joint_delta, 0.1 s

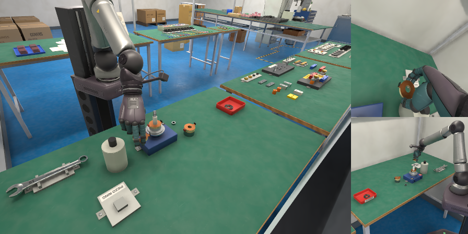R joints 45 27 15 97 -44 28 54, 516 -329 143, 0 -1 -100, 59 -80 0, 43, tips 15 17 124, 24 75 125, 6 75 125, -10 43 56, -22 42 51. Torso joints 612. Base. Camera 810 -679 542, -35 74 -58, 89 46 4

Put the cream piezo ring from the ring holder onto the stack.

R570422601579582471341485t501515497i499492499m500492498r500499500l500500500 B500500500
